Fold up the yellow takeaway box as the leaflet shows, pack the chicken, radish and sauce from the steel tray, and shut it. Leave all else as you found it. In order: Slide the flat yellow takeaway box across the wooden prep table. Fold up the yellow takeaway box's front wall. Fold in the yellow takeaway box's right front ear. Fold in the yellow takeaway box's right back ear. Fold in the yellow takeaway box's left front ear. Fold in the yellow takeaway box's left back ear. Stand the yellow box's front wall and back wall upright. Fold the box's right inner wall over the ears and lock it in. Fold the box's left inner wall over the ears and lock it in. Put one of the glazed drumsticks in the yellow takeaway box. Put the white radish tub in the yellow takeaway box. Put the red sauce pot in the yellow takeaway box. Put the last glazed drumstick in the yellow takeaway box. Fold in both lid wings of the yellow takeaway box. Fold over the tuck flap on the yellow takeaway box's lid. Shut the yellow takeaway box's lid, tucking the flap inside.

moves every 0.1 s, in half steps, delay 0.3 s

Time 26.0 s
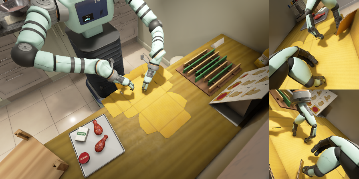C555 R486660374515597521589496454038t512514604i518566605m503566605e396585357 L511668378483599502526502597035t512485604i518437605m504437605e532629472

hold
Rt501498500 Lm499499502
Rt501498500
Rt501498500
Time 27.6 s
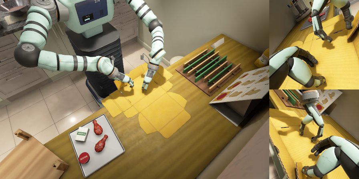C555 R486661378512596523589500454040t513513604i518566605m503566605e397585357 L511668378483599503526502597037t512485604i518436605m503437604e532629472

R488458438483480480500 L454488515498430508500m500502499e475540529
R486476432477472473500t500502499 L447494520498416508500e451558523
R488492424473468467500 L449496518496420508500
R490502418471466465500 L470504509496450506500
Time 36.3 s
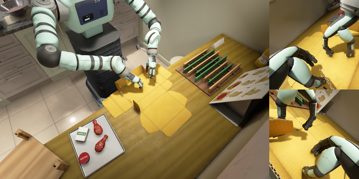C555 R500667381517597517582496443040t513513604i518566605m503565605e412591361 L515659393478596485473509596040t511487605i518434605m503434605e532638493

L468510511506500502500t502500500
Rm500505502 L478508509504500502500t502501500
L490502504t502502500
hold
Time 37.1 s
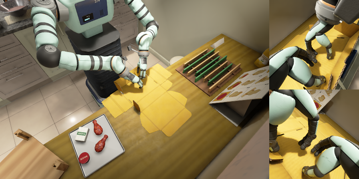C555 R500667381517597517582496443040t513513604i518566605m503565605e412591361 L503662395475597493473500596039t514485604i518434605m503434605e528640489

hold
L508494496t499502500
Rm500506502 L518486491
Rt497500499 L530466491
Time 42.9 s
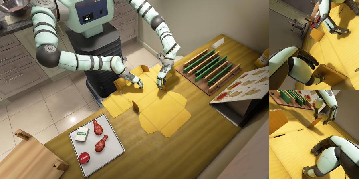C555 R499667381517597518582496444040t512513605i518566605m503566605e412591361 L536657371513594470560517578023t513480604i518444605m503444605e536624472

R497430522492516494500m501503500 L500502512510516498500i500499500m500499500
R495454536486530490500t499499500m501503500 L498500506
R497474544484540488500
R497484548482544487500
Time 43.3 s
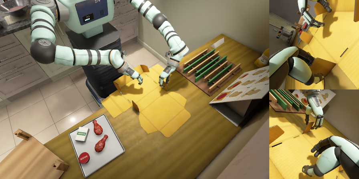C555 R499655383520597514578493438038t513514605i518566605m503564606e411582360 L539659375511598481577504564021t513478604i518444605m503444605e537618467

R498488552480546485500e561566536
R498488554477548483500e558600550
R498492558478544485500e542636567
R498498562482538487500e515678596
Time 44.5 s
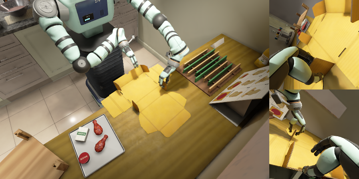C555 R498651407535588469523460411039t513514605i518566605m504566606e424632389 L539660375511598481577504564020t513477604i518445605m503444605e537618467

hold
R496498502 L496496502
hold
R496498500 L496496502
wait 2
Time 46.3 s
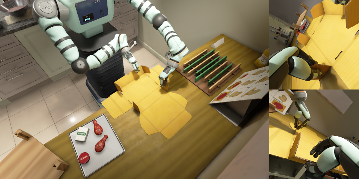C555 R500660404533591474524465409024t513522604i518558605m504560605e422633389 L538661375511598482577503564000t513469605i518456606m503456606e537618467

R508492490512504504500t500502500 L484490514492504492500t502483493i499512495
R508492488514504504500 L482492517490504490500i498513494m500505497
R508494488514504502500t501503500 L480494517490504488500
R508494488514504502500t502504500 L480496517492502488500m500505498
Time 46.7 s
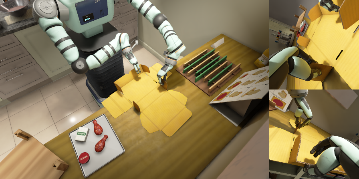C555 R502659402530594482523475406032t512515604i518560606m504561605e422634391 L536659378516595475579503562000t513467604i519457606m504456605e538621473

R508496492512502502500t503506500 L480500517492500488500m501503499
R506496494506502502500 L478502517492500488500
R502496494502502500500t505510500 L479504519492498488500
Rt507513499 L479506519492494490500
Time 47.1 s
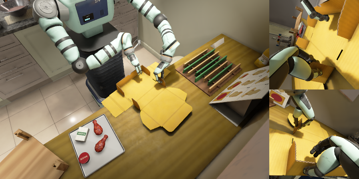C555 R504658400528595491521485403035t510513605i518560606m504561605e422633390 L533659380523592469580501561000t514469604i523459605m503458604e539624478

Rt509516499 L479510519490494490500t504481493m500502499
Rt510518498 L478514517490494492500
Rt511519498 L480518517492496494500t508481493i494511495
Rt511520497 L484522514494496494500
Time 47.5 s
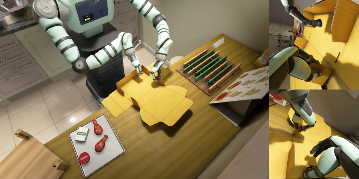C555 R504659400528596493521487403039t507509605i518560606m504561605e423633390 L530660383533587463577498563000t510469604i522460605m504458604e539627484

Rt511521497 L488524512494498496500t507481493i495510496m500503498
Rt511521496 L492520508496500498500
Rt503507499 L496506504m500506497
Rt496493502 L494502504496500498500i497505497
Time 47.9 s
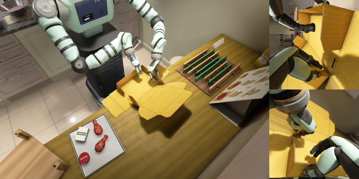C555 R504659400528596493521487403026t515521604i518560606m504561605e423633390 L527664386539582457575499566000t511463602i519464603m504457605e535634491

R494496502t494489503 L494500504490500492500i497504498
R492498500t495490502 L496500504484500486500
R492500496 L496502504482500485500
R494502496 L496502502481500483500i498505497
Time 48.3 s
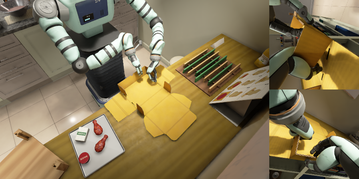C555 R504659399528596493520487403024t516524604i518560606m504561605e423633390 L527665387541579454575500566000t511461602i519465603m504457605e534636493

R494502496 L496502502479500481500t503496499i499501500m500504499
R492500496 L496506502479500481500t502502501i500497501m500501500
R492500496 L498508502479500483500
R494500496e498494492 L498508502481500483500t503498500i500499501m500503499
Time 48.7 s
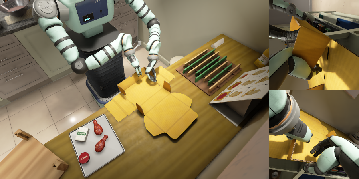C555 R503659399528596493520487403029t513518605i518560606m504561605e422633389 L527665387549567445575500566000t510461602i519465603m504457605e531639497

Rt500502499e502494492 L500510502488500486500t504490497i500503499m500505498
Lt505486495i499506497m500507497
Rt500504499
Lt505487495m501507496
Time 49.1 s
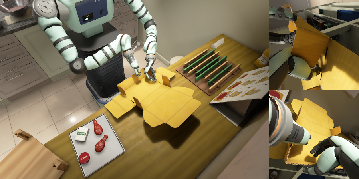C555 R502660398528596493520486403032t513515605i518560606m504561605e421633388 L526664387556554437575500566000t510463603i518465603m503457606e526644501

Rt501505499 Lt506487495i500506497
hold
R498498498496500498500t501506499 L502510500t506492497i501503499m500504497
R496498500488496496500e492506502 L500506500496500498500t504505500i501489503m500493500
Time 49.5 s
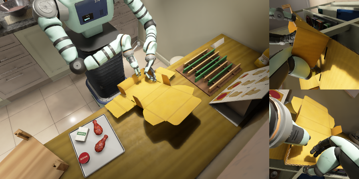C555 R502660398528596493520487403032t512516605i518560606m504561605e421633388 L526665387556553437575500566000t508461602i516466602m503456606e525644501

R492498500478492495500e484516508 L498500502498500498500t504518502i502478504m500488500
R488498500472490493500t501505500e478520511 L496494502500500498500t504521502i501474503m500486500
R486500502472492493500e482514505 L500490502502500502500t504521502m500489499
R488500502478494495500 L504486504506500506500t502514500i499488499
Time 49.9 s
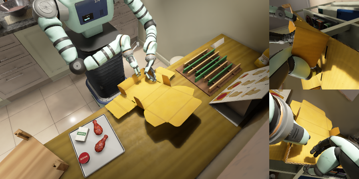C555 R501660398531594485523477405030t512518604i518560606m504561605e419634389 L526664387556554437575500566000t509465602i518462604m503451606e526644501

R494498502488496496500t500498501 L506488504510500510500t501509500i499495500m500497500
L508490504510500512500t500503500
Rt500497500 L512488498514500514500t499497500
L514488492518500515500t499495500
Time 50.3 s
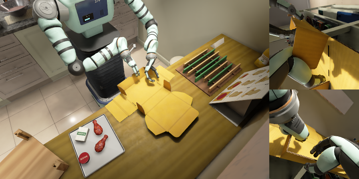C555 R500660397535589472526462411026t513522604i518560606m504561605e416636389 L527663388554559440575499566033t513485604i518440605m503440605e527643501

L516488484521500517500t499495500
Rt500499500 L519488479525500521500e524462449
L521486475527500523500
L523486473525500523500
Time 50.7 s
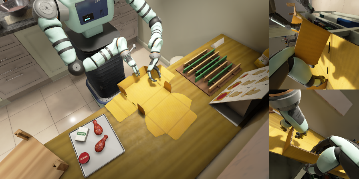C555 R500660397536589471526461412029t513519604i518560606m504561605e416636389 L530661386545574450575500566032t513483604i517439606m503440605e535635494

L525488471523500521500
L527490469521500521500
L529492465521500521500
L531492465519500519500
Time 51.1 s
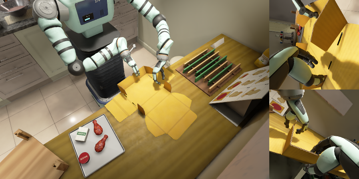C555 R500660397536589471526461412030t513518604i518560606m504561605e416636389 L536660381531589465575500566030t512482604i517439606m503440605e539626482

L525492471514500516500
L517492479510500512500
L508494490506500508500
L502496498
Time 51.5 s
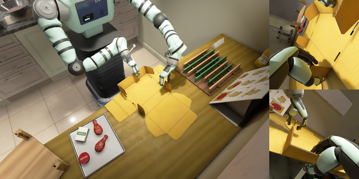C555 R500660397536589471526461412030t513518604i518560606m504561605e416636389 L542659374517596477575502566030t512482604i517439606m503440605e538619471

hold
hold
hold
hold
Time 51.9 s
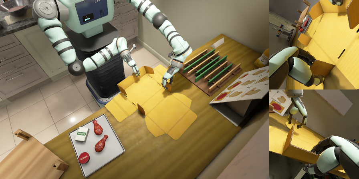C555 R500660398536589471526461412030t513518604i518560606m504561605e416636389 L544659372513597481575503566030t512482604i517439606m503440605e536615464

hold
R498496500
hold
R498496500
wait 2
R500496500 L500498502502498502500t500497500i500505500m500504500
R502496500502498502500 L502500502504496504500t500496500i500506500m500505500
R504494502 L502500502t500496500i500506500m500505500
R504494502502500500500 Lt500496500i500506500m500505500
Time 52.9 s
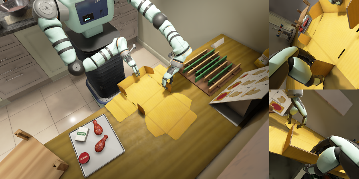C555 R500660397536589471526461412030t513518604i518560606m504561605e416636389 L544659372513597481575503566030t512482604i517439606m503440605e536615464

R504494502502500500500 L498498500t500496500i500506500m500505500
R504494502502500500500 L498500502t500496500i500506500m500505500
R504494500502500500500 Lt500496500i500506500m500506500
R502496500502498502500 L498498502t500496500i500507500m500506500
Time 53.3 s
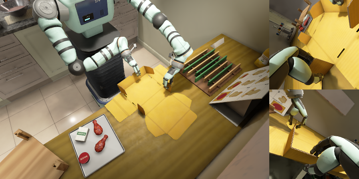C555 R501659397535590473527463411030t513518604i518560606m504561605e417635389 L544660372511598483574504568017t513477604i517448606m503447605e536615463

R502496502502498502500 L498500500t500496500i500507499m500506499
R504494500502500500500 Lt500496500m500506499
R504494500502500500500 L496498502t500496500m500504500
R504494502504500500500 Li500501500
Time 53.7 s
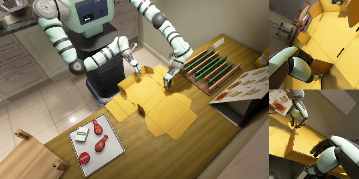C555 R502659398534591475528465411030t513518604i518560606m504561605e418635389 L544660372511598483574503568006t513473604i518454606m503453606e536615463

R502496502504502500500 L492496506498502496500t501490496i499507497m501502498
R500496500506502502500 L486494510496504494500t503479491i499514493m501506496
R500498502510502502500 L482490515492504494500t504472485i498520489m501509494
R500498502510504502500 L479488519492506492500i499519490
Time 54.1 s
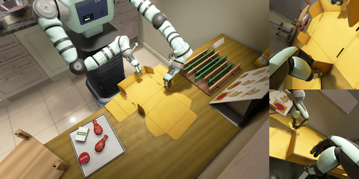C555 R504659398534591477528467410030t513518604i518560606m504561605e419635389 L544661373513598482574503567000t513469604i517457605m503457605e536616464

R500496502512506504500 L475488523492508492500i499519490
R500496502514506504500t501502500 L471490523490508492500t503474487i498520489
R500496500514506504500 L469492523490506490500m499509495
R500496498512506504500t502504500e508498502 L471494523492504488500
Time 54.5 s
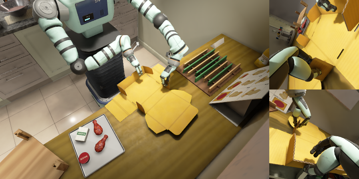C555 R504659398532593483526474407031t512516605i518560606m504561605e420635390 L540659376517596476577503564000t513467603i517458605m505458604e538618469

R500496498 L480496515
R500496498502502500500t504506500
Rt505507499
Rt506508499
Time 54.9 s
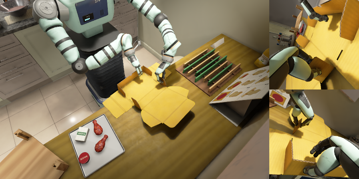C555 R504659398528596491523484404034t510514605i518560606m504561605e421636392 L535659380523592469579501561000t513467604i518458605m505458604e540623478

R498496500t506509499 L496494502498498498500
R496496502504492500500t506510499 L496496508492490492500
R494496504508484502500t506510499 L494500512484484484500t504475488i498519490m499508496
R494496502t506510499 L488498512477488479500
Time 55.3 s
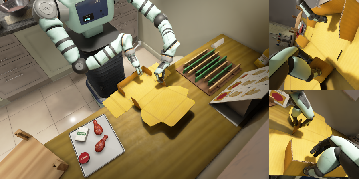C555 R504659398528596492523485404033t510514605i518560606m504561605e421636392 L535659380524592468579501562000t513467604i518458605m505458604e540623479

L482496513475496475500
R498496500502502496500t505509499 L482500515475500475500
R498498500502504494500t505509498 L482504515475500475500
R498498498500504494500 L480504513475498475500
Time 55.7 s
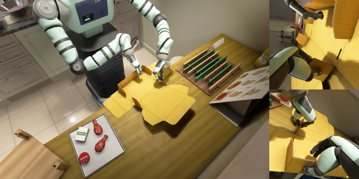C555 R503659399527596497530489405030t513517605i518560606m504561605e419635390 L534659382540581457574499568000t512468604i517459605m501458605e539629487

R496498496500502494500 L480504513477498477500
R496500494502502494500 L480508513486498484500
R496500492504502494500 L482510513492498492500
R496500492504502494500 L484514512496496496500
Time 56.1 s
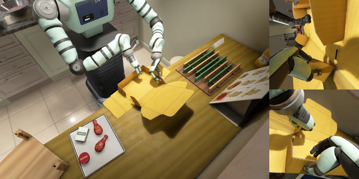C555 R503659400531595498528489405030t513517604i518560606m504561605e417636389 L532659384554563444573498568000t512468604i517459605m501458605e533637495

R496502492504502494500 L486518512498494500500
R496502492 L486520512
R496500492t504509499 L488522510502496502500
R498500494 L492522508
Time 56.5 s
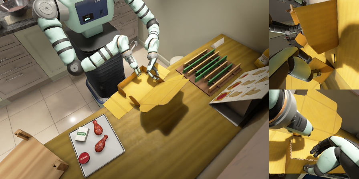C555 R502659399535594501527491404030t513518604i518560606m504561605e415636388 L529660386558558443571499571000t510468603i517459605m501458605e528642498

R500500494t503509499 L494524506500498502500t507476488i499518491m503507496
L496524504500500502500
L500522502500500500500
Rt502506499 L502516500498500496500
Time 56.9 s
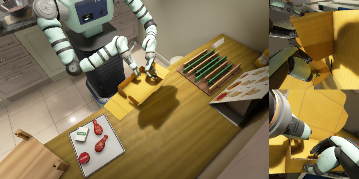C555 R501660398535594501526491404028t514519604i518560606m504561605e414636387 L527662388559557443569500572000t508467603i517458605m502458605e525644500

Rt501504499 L500512500496500494500
Rt500502499 L500510502496500492500
L500510500494500492500t507477489i499520490m499509495
Rt500501500 L500510500
